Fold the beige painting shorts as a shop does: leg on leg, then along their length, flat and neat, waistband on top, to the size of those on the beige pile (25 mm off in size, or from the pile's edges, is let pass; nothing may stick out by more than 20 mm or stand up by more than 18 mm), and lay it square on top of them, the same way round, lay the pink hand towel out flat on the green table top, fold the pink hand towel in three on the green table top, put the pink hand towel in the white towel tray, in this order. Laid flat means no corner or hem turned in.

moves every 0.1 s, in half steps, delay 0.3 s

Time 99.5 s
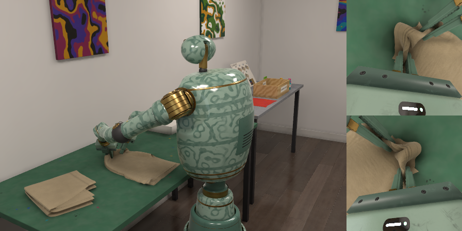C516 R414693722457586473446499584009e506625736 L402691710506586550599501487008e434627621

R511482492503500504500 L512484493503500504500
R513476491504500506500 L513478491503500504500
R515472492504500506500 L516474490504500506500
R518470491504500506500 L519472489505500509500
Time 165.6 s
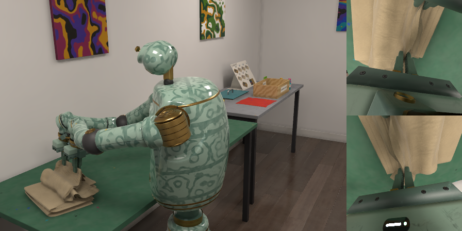C516 R362670634487599506430496428005e429631667 L381668614486599509569503572007e421609544

R495484493499500502500 L495486493
R493482492 L494482490499498502500
R491480491499500502500 L491480491
R491478491499500502500 L491478491497500501500
R490476489499500502500 L490478489496500503500
R489474486498500504500 L489474486
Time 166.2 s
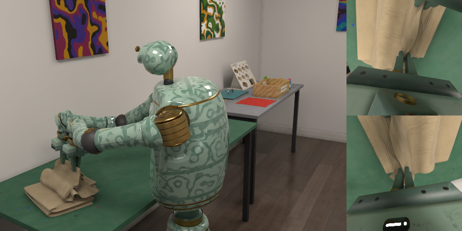C516 R361668633487599506430495428005e428630666 L380666613484598509569505572007e421608543

R485472484 L485472484498500504500
R484470483496500503500 L484470481496500503500
R482466482 L483466481496500503500
R481464480498500504500 L481464480496500503500
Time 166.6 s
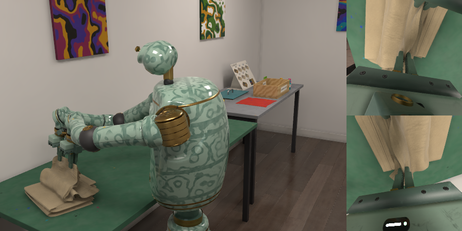C516 R359663630485599505430493429005e426628665 L378661610483598507569507572007e419605541

R480462477497500505500 L477464478496500503500
R476462475 L476462475496500505500
R475462474498498504500 L475462474497500505500
R475462473497498505500 L474462472497500505500
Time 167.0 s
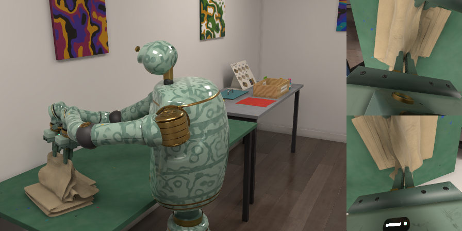C516 R354656626483599503431490429005e422623661 L373654606481598505569510572007e418601539

R475462473495500506500 L474462472496500505500
R473462474496500505500 L474462472496500505500
R471464473496500505500 L474466472496498505500
R472466471497500505500 L474468472496498505500
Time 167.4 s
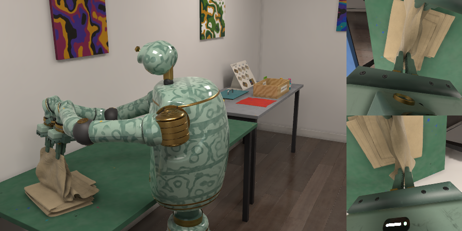C516 R349648621480598501431487428005e417618656 L367646601477597503568514572007e416597536

R474470472497500505500 L474470472496500503500
R475472474496500505500 L475470474496500503500
R476474475496500505500 L476474475496500505500
R477476478497500505500 L477476478496500505500
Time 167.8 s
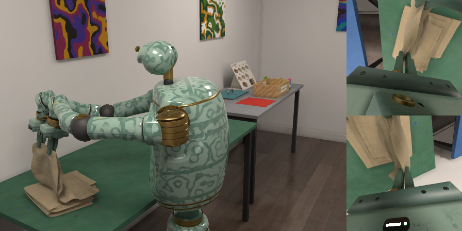C516 R342640614478597498432483429005e413612649 L361638594474597499567518572007e416592534

R479478479497500505500 L479478479496500503500
R483480481 L483480481
R485482484498500504500 L484484481498500504500
R485486484 L485486484
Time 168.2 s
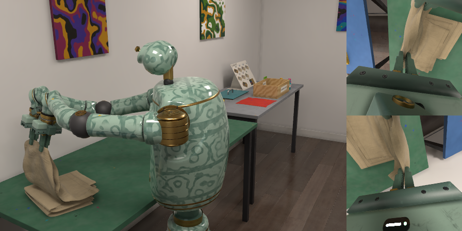C516 R336635609475597495432479429005e411606642 L355633589472596497567522571007e415589534

R486488487498500504500 L486486487496500503500
R488488488 L488486488
R490490489 L492488489
R495492493499500502500 L495494493499500502500
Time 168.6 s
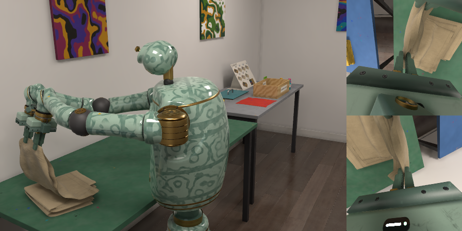C516 R332631605473596494433477430005e410601637 L351630585471595496567524571007e415587533

hold
L503498499
hold
hold
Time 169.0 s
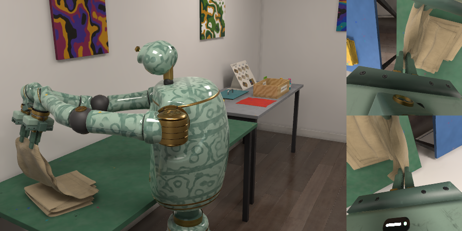C516 R330629603472596493433476430005e409597634 L349628583470595495567525570007e415586534

hold
hold
hold
L502496501
hold
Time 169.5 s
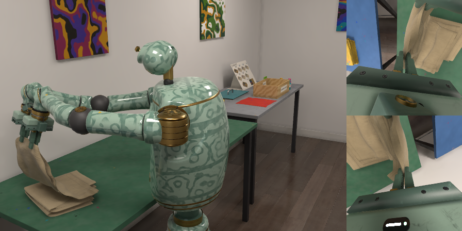C516 R330629603472596493433475430005e409598634 L349628583469595495566525570007e415586533

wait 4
R496504494 L498504495
R494508490497500501500 L494510490
R492510489 L493512488499500502500
R492512489 L494512488
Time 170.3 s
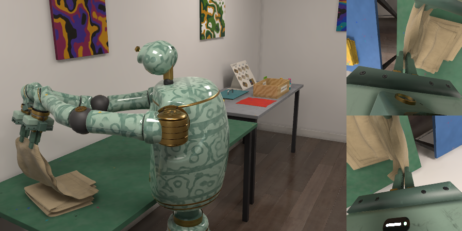C516 R330629603472596493433475430005e409598634 L349627583469595495566525570007e415586534

R494514490499500502500 L495514491
R495514493 L495514491
R496518494499500502500 L496516494
R498520495 L500520496
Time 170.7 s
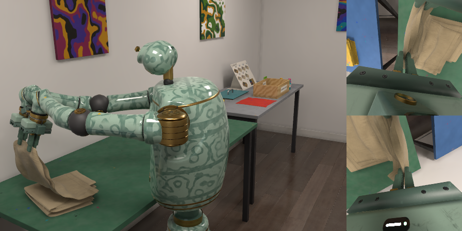C516 R328632601472596492433475430005e409596631 L347630581469595494566526570007e415588532

R501524498500500500500 L503526499
R503528504504500497500 L504528502501500498500
R505530507504500495500 L506530505504500495500
R509528509504500495500 L510528507505500494500
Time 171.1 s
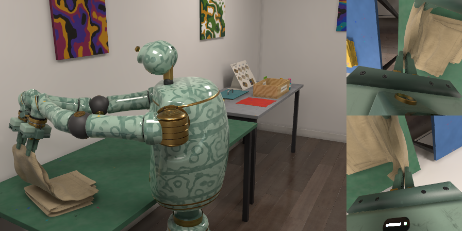C516 R327636599471595492433474430005e409598629 L346635579469595494566526570007e415590531

R515522511507500495500 L515522511506500492500
R518516518509500491500 L520516518509500491500
R525512523510500489500 L525510523511500490500e500502496
R530508525512500488500 L530510525512500488500
